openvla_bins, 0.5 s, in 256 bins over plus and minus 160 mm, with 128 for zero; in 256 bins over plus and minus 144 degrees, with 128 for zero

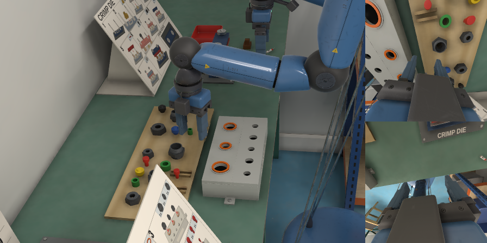R 235 -224 1609, 8 83 55, 21 -56 80, 94. L 26 25 1392, 9 82 56, -85 -23 47, 48. Base. Camera 857, -8 -83 -55

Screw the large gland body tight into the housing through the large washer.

128 128 128 128 128 128 255 97 145 125 126 114 119 129 128 128 128
